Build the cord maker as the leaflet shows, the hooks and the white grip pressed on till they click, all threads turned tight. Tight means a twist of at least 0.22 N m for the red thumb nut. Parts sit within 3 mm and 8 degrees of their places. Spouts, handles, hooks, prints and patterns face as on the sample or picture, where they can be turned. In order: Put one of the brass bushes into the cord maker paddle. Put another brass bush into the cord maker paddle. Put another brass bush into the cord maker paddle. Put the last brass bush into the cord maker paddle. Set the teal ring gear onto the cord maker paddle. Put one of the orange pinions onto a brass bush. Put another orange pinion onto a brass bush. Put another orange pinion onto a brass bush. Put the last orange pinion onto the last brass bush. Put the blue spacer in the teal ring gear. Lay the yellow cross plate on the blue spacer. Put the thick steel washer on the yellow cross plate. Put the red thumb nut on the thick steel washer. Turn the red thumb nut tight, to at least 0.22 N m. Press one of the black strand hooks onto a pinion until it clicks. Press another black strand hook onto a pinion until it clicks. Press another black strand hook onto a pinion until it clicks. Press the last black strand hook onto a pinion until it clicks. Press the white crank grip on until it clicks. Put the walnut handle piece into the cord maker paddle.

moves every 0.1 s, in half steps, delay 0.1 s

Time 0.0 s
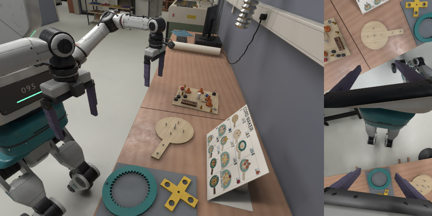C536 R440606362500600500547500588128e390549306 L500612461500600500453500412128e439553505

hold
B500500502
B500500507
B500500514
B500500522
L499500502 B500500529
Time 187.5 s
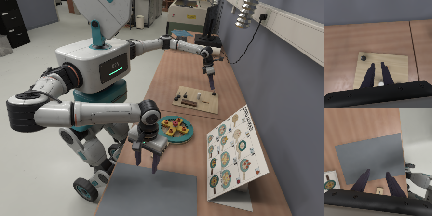C536 R497651356500600500412500547060e424575339 L607655534537593499498500400023e516593571

L561504576503466490500
L553512567501468490500
L535530546502480492500
L519544523
L508540508
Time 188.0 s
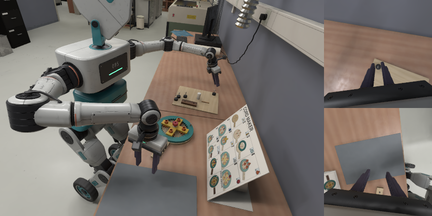C536 R497651356500600500412500547060e424575339 L620658550542590509522500402023e520595566

L503526503
L501514498
L499508498
hold
L500502500
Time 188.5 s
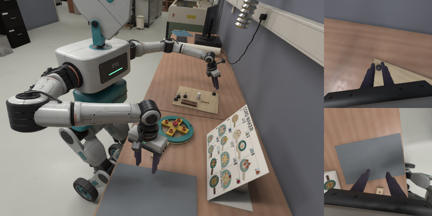C536 R497651356500600500412500547060e424575339 L621665551543590510522500402023e520597565

hold
L500500500
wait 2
L500508500
L500518500500502500500
L500528500
L500532500
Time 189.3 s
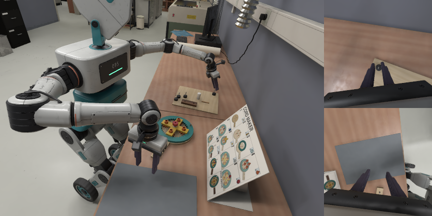C536 R497651356500600500412500547060e424575339 L621668551543590510521500402023e520597565

L500534500
L500530500
L500520500
L500510500
hold
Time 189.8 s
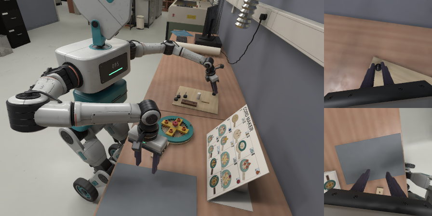C536 R497651356500600500412500547060e424575339 L621675551543590510521500402023e521600564

hold
L500500500500500500477
hold
hold
hold
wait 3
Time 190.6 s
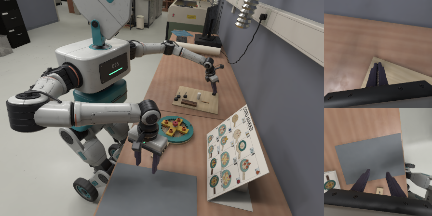C536 R497651356500600500412500547060e424575339 L621675551543590509521500402004e521600564

hold
L500490500
L498476499
L495452497500502500500
L487434486500504500500
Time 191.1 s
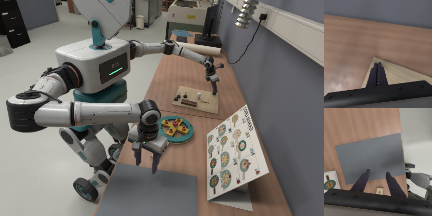C536 R497651356500600500412500547060e424575339 L621673551543590510521500402003e521599565

L467432467499506502500
L449442450499508502500
L437464434500508500500
L428484426500506500500
L425496423499506502500e485494517
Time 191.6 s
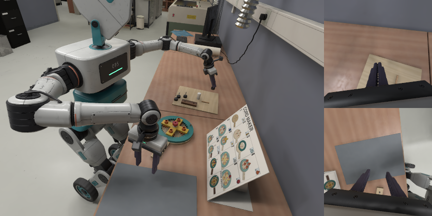C536 R497651356500600500412500547060e424575339 L611658541544590507515500401003e515595571

L425498423499506502500e491494510
L425498423499506502500e497496505
L425500423499506502500e502498501
L425498423498506501500e505498495
L425498423499506502500e511498490
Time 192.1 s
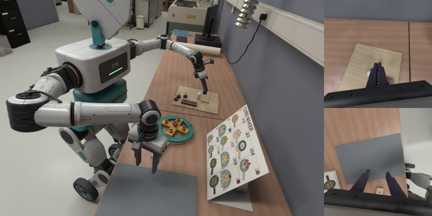C536 R497651356500600500412500547060e424574339 L590657520544590505510501401003e512594574

L425498423499506502500e517500484
L425498423499506502500e523500477
L425496423499506502500e527498470
L425496423499506502500e532498463
L425498425499506502500e534498455
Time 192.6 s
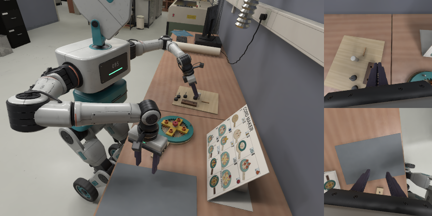C536 R497651356500600500412500547060e424574339 L572656501544590502505500400003e517593569

L427496423500506500500e539494444
L427496423500506500500
L425496423499506502500
L425498425499506502500
L425498425500508500500
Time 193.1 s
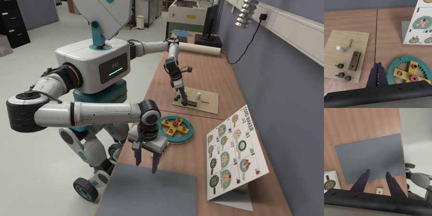C536 R497651356500600500412500547060e424575339 L550654478544590500499500400003e528592553

L425496423500506500500
L427496423499506502500
L430502428499506502500e517494397
L436510436499506502500e507480403
R500500500 L456528453e503492433
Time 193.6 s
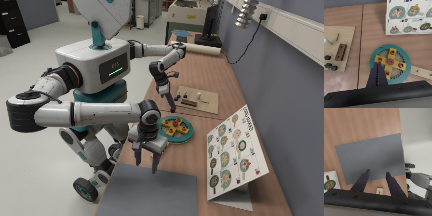C536 R497651356500600500412500547060e424575339 L529654457544590498494501400003e536592525

L477546476e501514465
L492542492498502499500
L497528497
L498514499
L500508500
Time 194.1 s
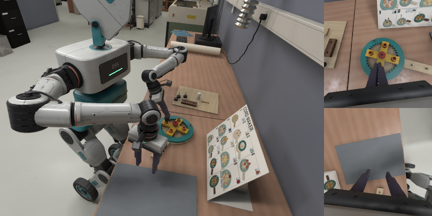C536 R497651356500600500412500547060e424575339 L523663451544590496492500400003e536593514

hold
hold
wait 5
L502502501
L502504501500502500500
L500506500500512500500
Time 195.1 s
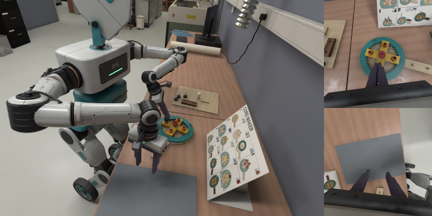C536 R497651356500600500412500547060e424575339 L523664451544590496492500400003e536594514

L498508499500526500500
L501508498500534500500
L501504498500536500500
L499502498500536500500
L499502498500534500500
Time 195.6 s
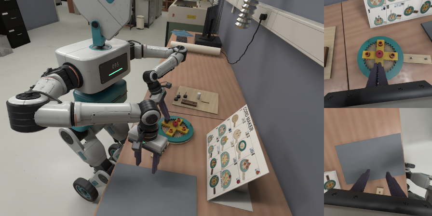C536 R497651356500600500412500547060e424575339 L523666450542590486469500405003e536594521

L500502500500522500500
L500500500
hold
hold
L500504500
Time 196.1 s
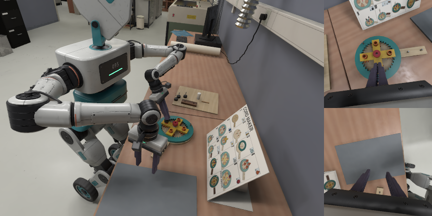C536 R497651356500600500412500547060e424575339 L523666450539590480453500412003e536593527

L501508498
L501512498
L502516499
L502524499
L504530499
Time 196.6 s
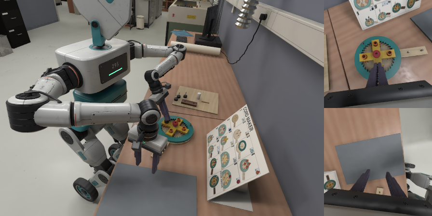C536 R497650356500600500412500547060e424575339 L523667450539590479454500411003e536594527

L506534500
L506538500
L506540500
hold
L506540500501500504500
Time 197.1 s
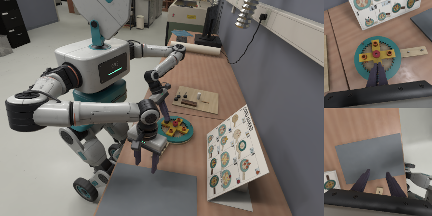C536 R497650356500600500412500547060e424575339 L523667450540589479453500412003e536595526

hold
hold
L502528501
L499518502
L499508504
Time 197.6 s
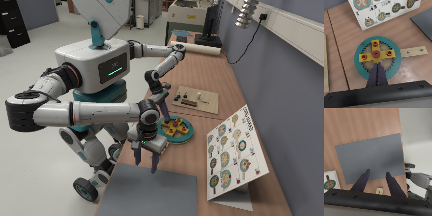C536 R497651356500600500412500547060e424575339 L523667450540589479453500412003e536594527

L497500503
L497496503
L498492501
hold
L498494499
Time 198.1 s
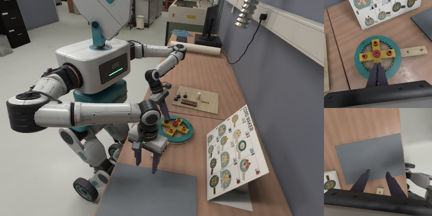C536 R497651356500600500412500547060e424575339 L523667450538590480453500412003e536594527

hold
hold
L500502500
L500506500500500500511
L500506500
hold
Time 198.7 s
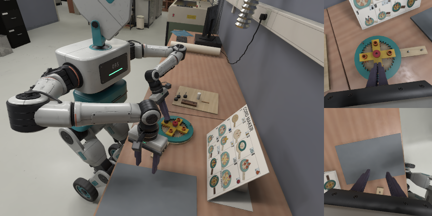C536 R497650356500600500412500547060e424575339 L523667450539590479453500412003e536594527

hold
hold
hold
L500492500
L500478500
L500462500
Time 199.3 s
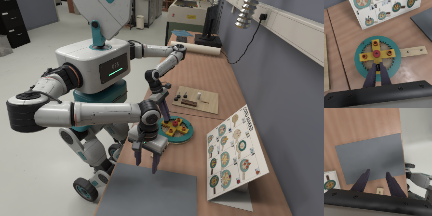C536 R497651356500600500412500547060e424575339 L523667450539590480453500412014e536594527

L501452502502498501504
L507446512503486505500
L512448524504472509500
L523466547504464509500
L532486568504464509500e489488557
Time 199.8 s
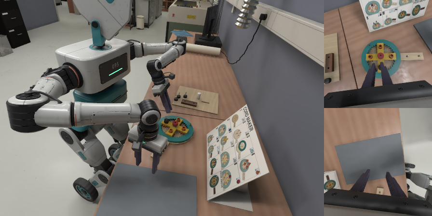C536 R497651356500600500412500547060e424575339 L524654453537592485463500407018e535587529

L537500582503464511500
L538504584503462513500
L540506585501462513500
L539506587501464511500
L537506586501464511500
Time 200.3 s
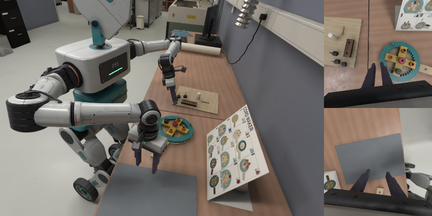C536 R497651356500600500412500547060e424574339 L535653476529596499500499400018e530587548

L537504586499464512500
L537504586499464512500
L537504586499464510500
L536506584497464510500
L534506583496462509500
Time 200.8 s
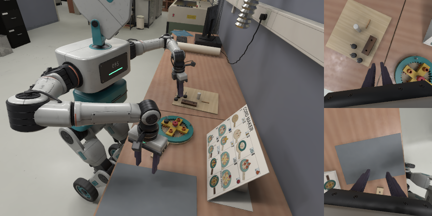C536 R497651356500600500412500547060e424574339 L545654499517598506534500406018e519590567

L534504583496462509500
L534504583495464511500
L535504581496464509500
L535506581494464509500
L532510576494464509500
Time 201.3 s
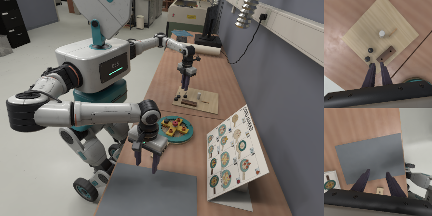C536 R497651356500600500412500547060e424574339 L553655520506600505561500421018e507592579

L528518567492466506500
L523534547495478503500
L513548528499490502500
L505542512
L501528502
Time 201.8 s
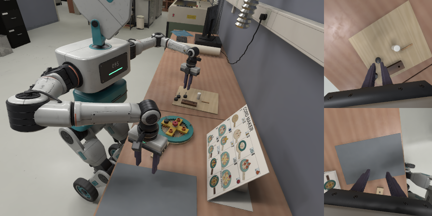C536 R497651356500600500412500547060e424574339 L560662535500600500579500438018e502593583

L500514500
L500508500
hold
hold
hold
L501508498
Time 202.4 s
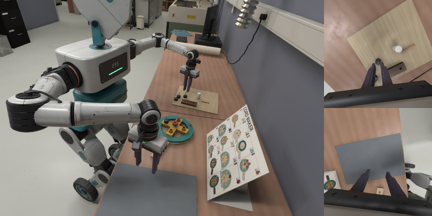C536 R497651356500600500412500547060e424574339 L560667536500600500579500438018e502594582

L501518498
L501528498
L499532498
L498532499
L500528500
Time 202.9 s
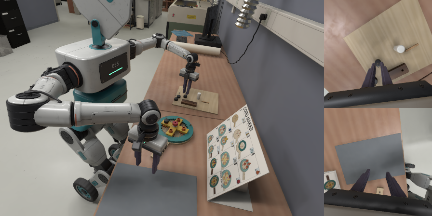C536 R497651356500600500412500547060e424574339 L560672535500600500579500438018e503594582

L502520501
L500510500
L500504500
hold
hold
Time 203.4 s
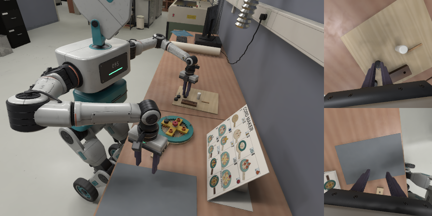C536 R497651356500600500412500547060e424574339 L560677535500600500579500438018e503595582

L500500500498500499482
hold
L500500500500500500500
hold
hold
hold
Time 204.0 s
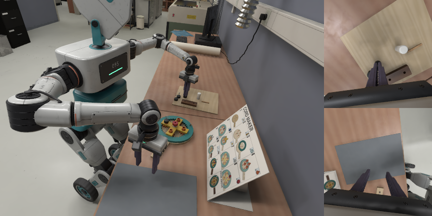C536 R497651356500600500412500547060e424574339 L560677535500600500579500438003e503595582

L500496500
L500490500
L500480500
L499468498500502500500
L499446489500512500500
L496430474500522500500
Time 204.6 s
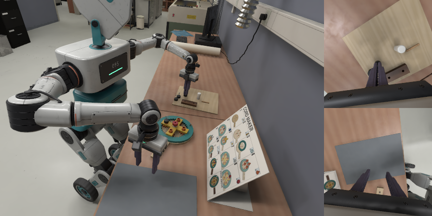C536 R497651356500600500412500547060e424574339 L560673535500600500578500438003e502594582

L491436446500528500500
Re500502500 L488456418502532501500e541488469
L485476399501532502500
L485486393499530502500
L483496390498528499500
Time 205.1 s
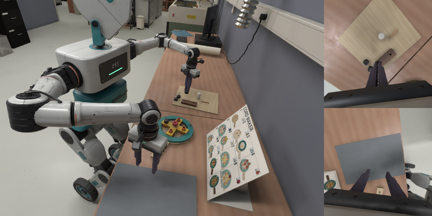C536 R497651356500600500412500547060e424575339 L558659521501600501562500422003e510592576

L485496391498528499500
L483494390500528500500e556490428
L483494390500528500500e551484424
L485494391498528499500
L485494391498528499500
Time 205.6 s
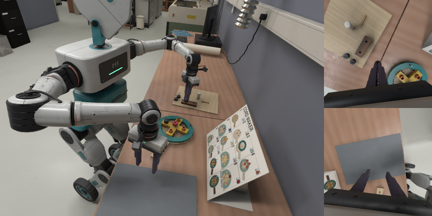C536 R497651356500600500412500547060e424575339 L553657488500600501536501407003e525589558

L483494390498528501500
L483496390498528499500
L485494391498528499500
L485494391500528500500
L486500397500528500500
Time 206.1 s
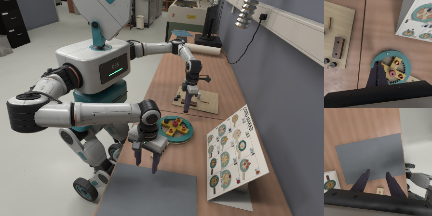C536 R497651356500600500412500547060e424575339 L549656459500600500510500401003e535588532

L487508408498526499500
L492528436496516499500
L496544466498508499500
L499540487
L499528498
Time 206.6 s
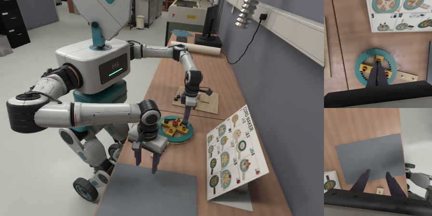C536 R497651356500600500412500547060e424575339 L546661438500600500492500400003e536591512

L500516500
L500508500
hold
L499500502
hold
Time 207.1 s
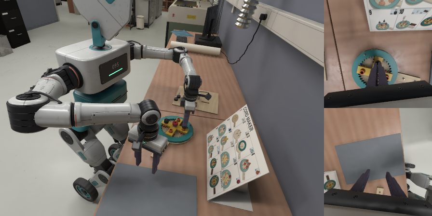C536 R497651356500600500412500547060e424575339 L546665438500600500492500400003e536593512

hold
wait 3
L500502500
L498506499501502498500
L498508499501512498500
L500508500500526500500
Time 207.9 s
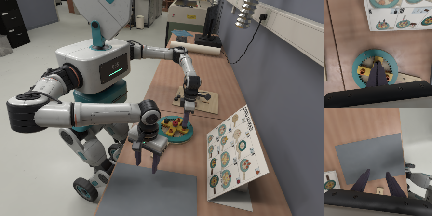C536 R497651356500600500412500547060e424575339 L546665438500600500491500400003e536593512

L500506500500534500500
L500504500500536500500e500496500
L500504500500536500500
L500504500500534500500
L500504500500522500500
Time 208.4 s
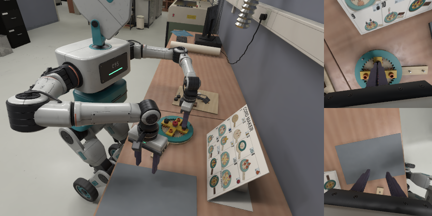C536 R497651356500600500412500547060e424575339 L546667438500600500459500409003e536593512

hold
hold
L500504500
L501508502
L501512502
